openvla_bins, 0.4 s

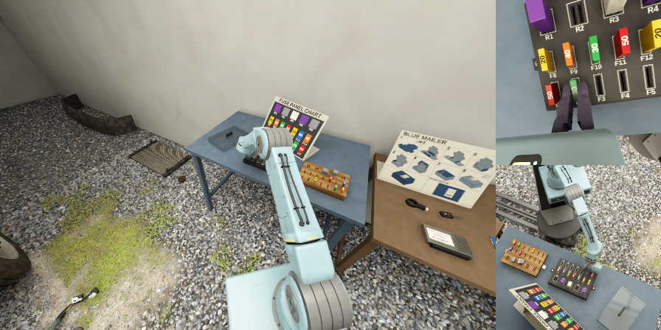R 42 -49 1019, 28 27 92, 86 35 -37, 7. Base. Head -12 43. Camera 712, 0 -73 -68

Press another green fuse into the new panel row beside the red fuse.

128 128 128 128 128 128 66 128 128 128 128 128
